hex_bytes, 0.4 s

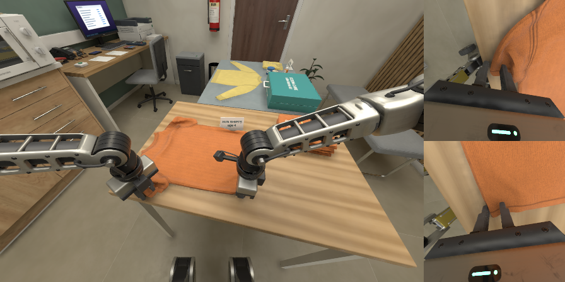R 95 438 205, 0 100 1, 22 -1 98, 24. L -208 435 198, 1 100 1, 60 -1 80, 26. Base. Head 0 46. Camera 452, 0 72 70, 100 0 0

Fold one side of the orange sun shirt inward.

7FD8028008117FE7FFD398008008008007FE807CDC800800800800800
